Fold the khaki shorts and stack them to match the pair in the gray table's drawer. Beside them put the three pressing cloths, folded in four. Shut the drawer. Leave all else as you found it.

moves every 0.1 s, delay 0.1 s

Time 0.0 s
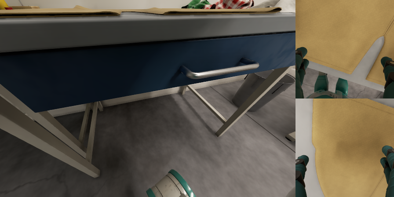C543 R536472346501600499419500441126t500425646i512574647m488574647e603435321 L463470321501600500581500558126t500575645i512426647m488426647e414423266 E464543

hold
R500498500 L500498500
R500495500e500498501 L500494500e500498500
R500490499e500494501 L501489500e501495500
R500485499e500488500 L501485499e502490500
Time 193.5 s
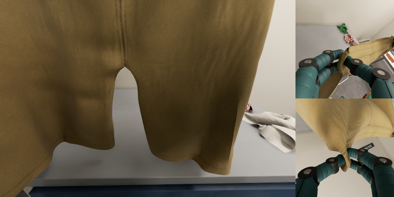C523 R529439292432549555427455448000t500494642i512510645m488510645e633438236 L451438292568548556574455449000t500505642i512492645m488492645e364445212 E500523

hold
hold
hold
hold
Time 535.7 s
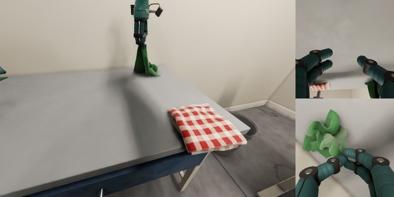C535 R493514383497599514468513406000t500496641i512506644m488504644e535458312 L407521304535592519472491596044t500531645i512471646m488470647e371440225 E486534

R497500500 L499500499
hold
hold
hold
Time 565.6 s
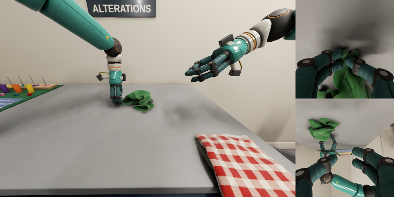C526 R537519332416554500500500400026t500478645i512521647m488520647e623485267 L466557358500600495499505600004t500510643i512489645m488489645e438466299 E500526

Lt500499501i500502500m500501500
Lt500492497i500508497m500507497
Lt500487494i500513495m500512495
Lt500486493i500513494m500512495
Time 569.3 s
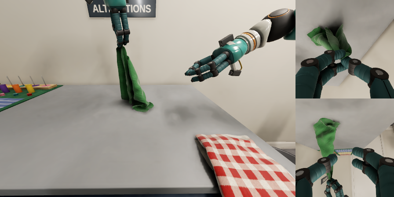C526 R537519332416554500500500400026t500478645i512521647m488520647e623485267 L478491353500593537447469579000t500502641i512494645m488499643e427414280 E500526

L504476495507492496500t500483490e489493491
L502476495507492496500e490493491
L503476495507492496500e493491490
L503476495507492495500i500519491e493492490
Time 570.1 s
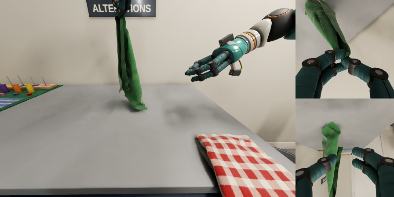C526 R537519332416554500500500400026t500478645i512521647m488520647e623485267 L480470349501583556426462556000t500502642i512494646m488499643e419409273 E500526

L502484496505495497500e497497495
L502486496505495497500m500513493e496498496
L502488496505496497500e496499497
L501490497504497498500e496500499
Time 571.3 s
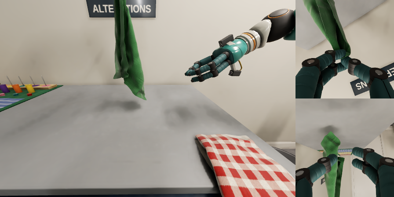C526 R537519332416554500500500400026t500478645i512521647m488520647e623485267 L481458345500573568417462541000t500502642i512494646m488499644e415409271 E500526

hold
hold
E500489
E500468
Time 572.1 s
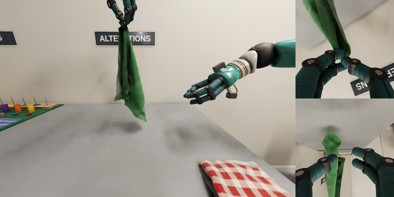C514 R537524332416554500500500400026t500478645i512521647m488520647e623490267 L482463345500573568417462541000t500502642i512494646m488499644e415414271 E500513

hold
hold
hold
hold
hold
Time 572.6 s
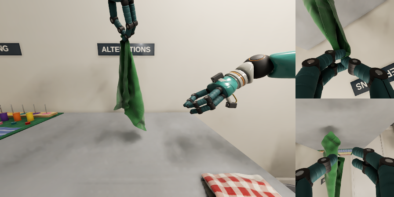C512 R537525332416554500500500400026t500478645i512521647m488520647e623491267 L482464345500573568417462541000t500502642i512494646m488499644e415414271 E500512

hold
hold
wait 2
R490498497501507501500
R480495494502514503500i500499500
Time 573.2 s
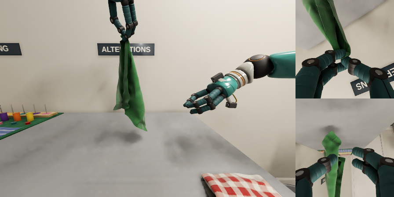C512 R535525332416554503496500400026t500478645i512521647m488520647e623491266 L482464345500573568417462541000t500502642i512494646m488499644e415414271 E500512

R476493492501516503500
R476494492501517503500t500501500m500499500e508487493 L500499500
R476494493502517503500e506481497
R478494493501516503500i500499500e503478501
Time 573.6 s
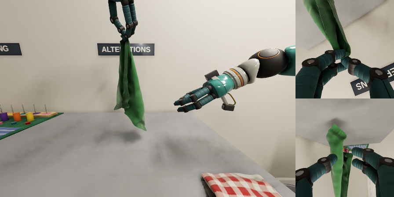C512 R525522329417550526471502404024t500479645i512520647m488520647e627485263 L482464346500573568417462541000t500502642i512494646m488499644e415414271 E500512

R482494495501513503500e499479505
R485496495501510503500e497484506
R487498495500508502500
R486497494500508502500
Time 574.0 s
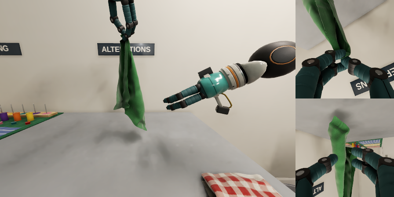C512 R518520327421547540456502410023t500479645i512520647m488520647e626479265 L482464345500573568417462541000t500502642i512494646m488499644e415414271 E500512

R482497494501511503500
R479495495501514503500
R479494498501515503500
R478495500502515503500
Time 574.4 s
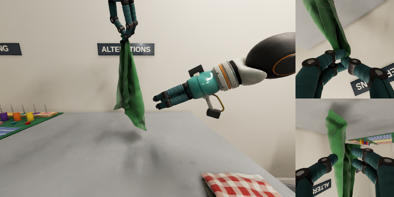C512 R509518325428543554441501420023t500479645i512519647m488520647e621496267 L482464345500573568417462541000t500502642i512494646m488499644e415414271 E500512

R478498501502514503500
R478499503501512502500
R479501506501511501500
R479502508502509501500
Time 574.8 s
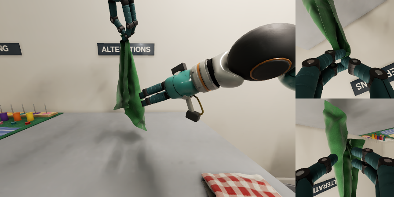C512 R500517326438540567426500432023t500479645i512519647m488520647e607512273 L482464345500573568417462541000t500502642i512494646m488499644e415414271 E500512

R479503508502508501500
R479503508501508501500
R479503509501509501500
R480503508501508501500
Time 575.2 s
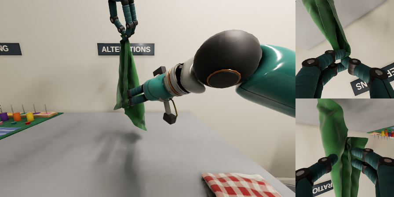C512 R491518330446537576418500442023t500479645i512519647m488520647e593520277 L482464345500573568417462541000t500502642i512494646m488499644e415414271 E500512

R487502505501505501500
hold
hold
hold
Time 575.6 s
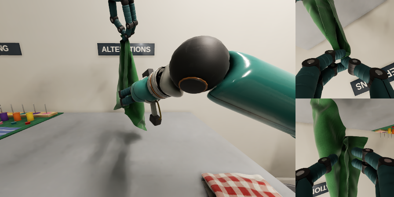C512 R488519332450536578416500446023t500479645i512519647m488520647e587522278 L482464345500573568417462541000t500502642i512494646m488499644e415414271 E500512

hold
R496502502t500502500i500499500m500498500
R494504504t500504499i500497499m500497499
R493504505t500503500i500498500m500498500
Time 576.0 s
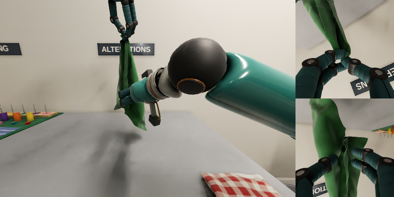C512 R486520333449536578416500446021t500481645i512519647m488518646e586522278 L482464345500573568417462541000t500502642i512494646m488499644e415414271 E500512

R493504505t500505499i500495499m500496499
R494504506t500499500i500500501m500501500
R494504507t500499500i500500501m500500501
R494504507t500498501i500501500m500501501
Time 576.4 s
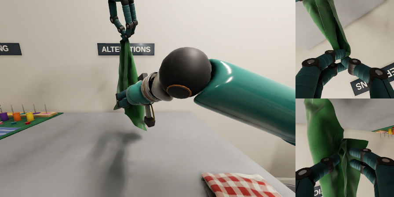C512 R484522335449536578416500446018t500482645i512517647m488517646e583523279 L482464345500573568417462541000t500502642i512494646m488499644e415414271 E500512

R495504506i500499499
R496505507i500500499m500499500
R495505507t500501500
R494504507
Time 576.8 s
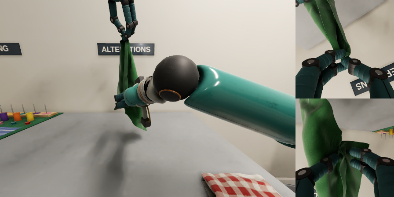C512 R481523338449536578416500446018t500482646i512516646m488517647e581523279 L482464345500573568417462541000t500502642i512494646m488499644e415414271 E500512

R495504506
R498503504
hold
hold
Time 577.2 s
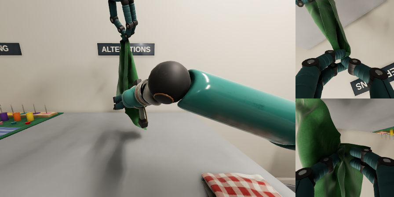C512 R480525340449536578416500446017t500482646i512517646m488517647e580523280 L482464345500573568417462541000t500502642i512494646m488499644e415414271 E500512

hold
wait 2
Rt500501500m500499500
R498502502t500503499i500499500m500497499
R497503504t500511496i500493498m500492497
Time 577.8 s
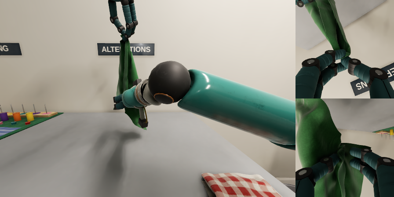C512 R480525340449536578416500446016t500483645i512517646m488516647e580523280 L482464345500573568417462541000t500502642i512494646m488499644e415414271 E500512

R498502503t500519491i500486495m500485494
Rt500524488i500481492m500481492
Rt500517491i500485494
Rt500513494m500487495
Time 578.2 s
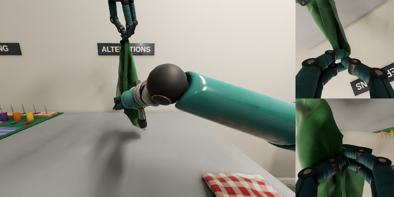C512 R479525341449536578416500446000t500497640i512506643m488507643e579523280 L482464345500573568417462541000t500502642i512494646m488499644e415414271 E500512

hold
Rt500513493i500490496m500486494
Rt500515492i500488495m500484493
Rt500516491
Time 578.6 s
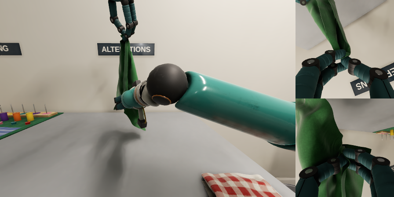C512 R479525341449536578416500446000t500497641i512505643m488507644e579523280 L482464345500573568417462541000t500502642i512494646m488499644e415414271 E500512

Ri500488494
Ri500488494m500483492
Rt500516491
Ri500487494
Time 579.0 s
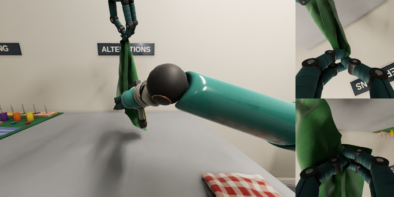C512 R479525341449536578416500446000t500498641i512503643m488507645e579523280 L482464345500573568417462541000t500502642i512494646m488499644e415414271 E500512

Rm500483492
hold
Rt500516490m500482491
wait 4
R503499502500499498500 L497500501500501501500
R505499503499498496500 L494501503500502501500
R506499504499498495500 L492501504499503502500
R507499504499498495500 L491501505499504502500
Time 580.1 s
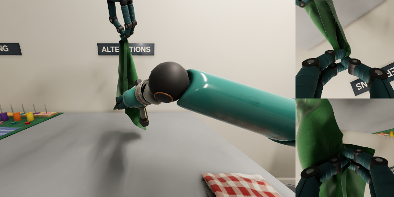C512 R481525342449539577417503444000t500498641i512503643m488507645e581520281 L480464346500573568418461543000t500502642i512494646m488499644e413415271 E500512

R508498505499497495500 L491501505499504502500
R508497506499497494500 L490502505499504503500
R509497506499496493500 L489502505499505503500
R510496507499496493500 L488502506499505503500
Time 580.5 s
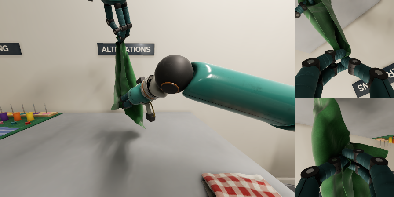C512 R484524344450544574420509441000t500498641i512503643m488507645e585514284 L476464348502575566423459549000t500502642i512495646m488499644e410417271 E500512

R511495507499496493500i500488494 L488503507498506503500
R511494508499495492500 L487504508498506504500
R512493509499495490500 L485505509498507504500
R512492510498495489500 L485507509498508504500
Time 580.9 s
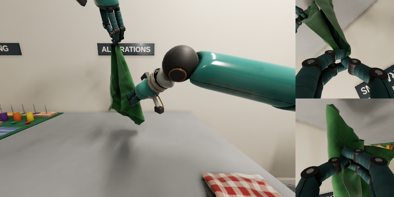C512 R489522347450551570426518435000t500498641i512503643m488507645e589505287 L470466352504577564430456556000t500502642i512495646m488499644e406420271 E500512

R512491510498494489500 L484508509498508505500
R512490511498494489500 L484508509498508505500
R513489511498494488500 L484509510498508505500
R513488512498493487500 L484510511498509505500
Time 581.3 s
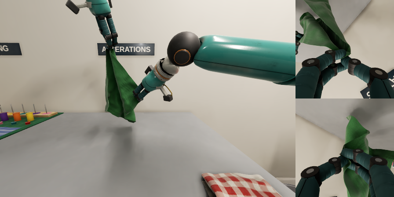C512 R494519352454561565436528429000t500499641i512502643m488507645e591493291 L463469356506579561441454566000t500502642i512495646m488499644e402424271 E500512

R512486512498493487500 L485512510498509506500
R510485512498494487500 L486513510498509506500
R510485512498494487500m500482491 L487513510498509505500
R509485512498493488500 L487513511498509505500e499505503
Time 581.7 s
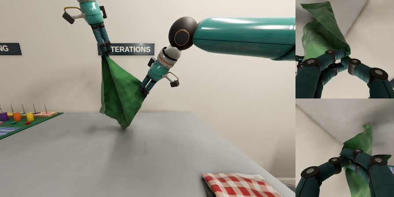C512 R500513357461571559450537422000t500499641i512502643m488507645e590481294 L457475360508581557455452575000t500502642i512495646m488499644e400428273 E500512

R508484512498494488500 L488513510498509505500e500505504
R506484511499494488500i500488494 L490513510498509505500
R505485510499494489500 L491513509498508505500
R504486510498494489500t500516490 L492513508498507505500
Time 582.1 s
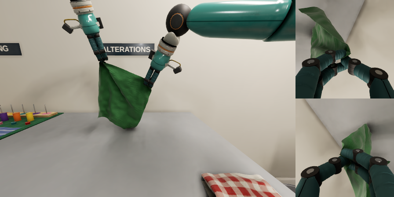C512 R503506362468578554465543417000t500499641i512502643m488506645e586472296 L452481365509584553469451582000t500502642i512495646m488499644e400431275 E500512

R504486510498495490500m500482491 L494512508498507504500
R503487509499496491500 L495511507498507504500
R502489508499496492500 L496511507499506504500
R501489507499496492500 L497510506499505503500
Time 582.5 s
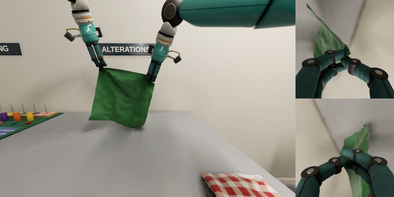C512 R505501366476584550478545414000t500499641i512502643m488506645e579466297 L450486368509586550481452586000t500502642i512495646m488499644e401434278 E500512

R501490507500497493500 L496509505499505503500
R500491506500497494500 L497508505499505503500
R500492505499497494500 L498508505499504503500
R501492504499497495500 L499508504499503502500
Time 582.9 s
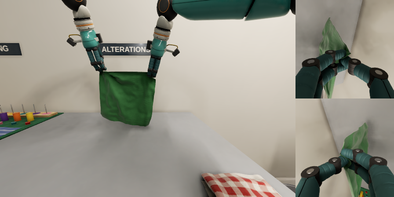C512 R505497369482586548487546412000t500499641i512502643m488506645e574462298 L448490370509587548490453588000t500502642i512495646m488499644e402436280 E500512

R500493504499498495500 L499506504499503502500
R500494504500498496500 L499505503499503502500
R500496502 L499503502
R501499501500500499500
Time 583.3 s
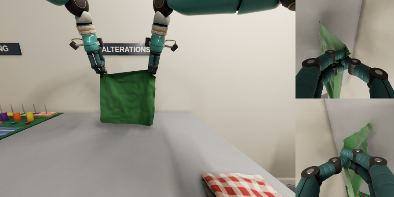C512 R505494371486588546493546411000t500499641i512502643m488506645e570460298 L448493372509588546495454589000t500502642i512495646m488499644e403437281 E500512

hold
R500500500
hold
hold
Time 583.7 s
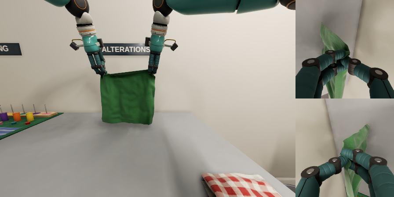C512 R505494371487588546493546411000t500499641i512502643m488506645e570459298 L448493372509588546495454589000t500502642i512495646m488499644e403437281 E500512

hold
hold
hold
hold
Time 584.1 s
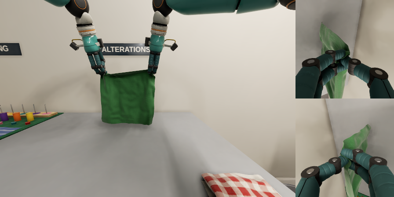C512 R505494371487588546493546411000t500499641i512502643m488506645e570459298 L448493372509588546495454589000t500502642i512495646m488499644e403437281 E500512

hold
hold
hold
hold
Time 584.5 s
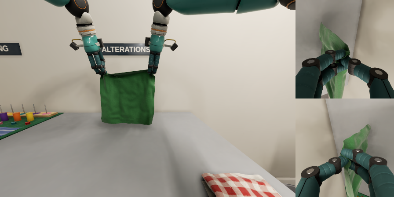C512 R505494371487588546493546411000t500499641i512502643m488506645e570459298 L448493372509588546495454589000t500502642i512495646m488499644e403437281 E500512

hold
hold
hold
R500513496501500500500 L500513495501500498500
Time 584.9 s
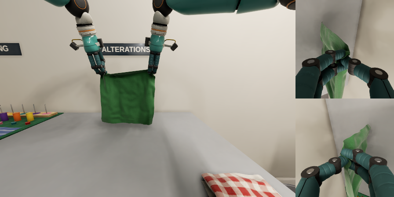C512 R505494371487588546493546411000t500499641i512502643m488506645e570459298 L448493372509588546495454589000t500502642i512495646m488499644e403437281 E500512

R499525491 L500525490502500496500
R499528482 L500529482501500497500
R499523474 L500524474500501498500
R500521467499500500500 L501520466498501499500e483499486
